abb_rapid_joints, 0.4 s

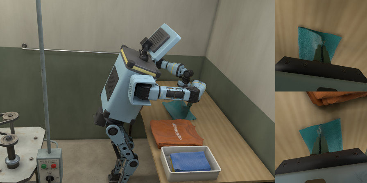R joints 106 7 -100 69 100 -85 -31, 508 -16 914, -19 0 -98, -98 -2 19, 4. L joints 94 34 -80 85 84 -96 -41, 513 199 914, -17 0 -99, 99 -2 -17, 4. Torso joints 461. Base. Camera -372 -1667 1981, 22 85 -47, 97 -20 11
T_ROB_R: MoveAbsJ [106.4,7.4,-100.0,68.8,100.3,-84.7,-30.7], vmax, fine, tool0;
T_ROB_R: g_MoveTo 3.9;
T_ROB_L: MoveAbsJ [93.9,34.1,-79.8,84.9,84.5,-96.4,-41.2], vmax, fine, tool0;
T_ROB_L: g_MoveTo 3.9;
Set_torso [461.0];
Set_base [0.0,0.0,0.0];

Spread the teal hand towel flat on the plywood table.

T_ROB_R: MoveAbsJ [102.4,2.4,-101.4,55.2,100.6,-83.7,-39.3], vmax, fine, tool0;
T_ROB_R: g_MoveTo 0.8;
T_ROB_L: MoveAbsJ [91.8,29.2,-80.9,73.2,83.0,-94.2,-47.9], vmax, fine, tool0;
T_ROB_L: g_MoveTo 0.0;
Set_torso [461.8];
Set_base [0.0,0.2,0.0];
